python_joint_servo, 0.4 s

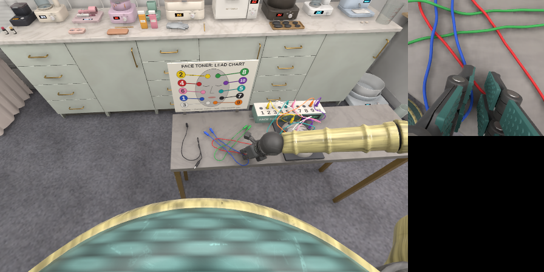R joints 84 58 59 125 40 49 63, 605 -203 27, 38 19 -90, 43 -90 0, 16. Torso joints 788. Base. Camera 123 -1 808, 60 0 -80, 0 -100 0
arm.servo_j([1.465, 1.004, 1.032, 2.181, 0.693, 0.851, 1.098])
arm.gripper.move(0.016)
torso.move(0.788)
base.move(0.000, 0.000, 0.000)

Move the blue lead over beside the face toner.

arm.servo_j([1.462, 1.000, 1.029, 2.177, 0.697, 0.850, 1.098])
arm.gripper.move(0.000)
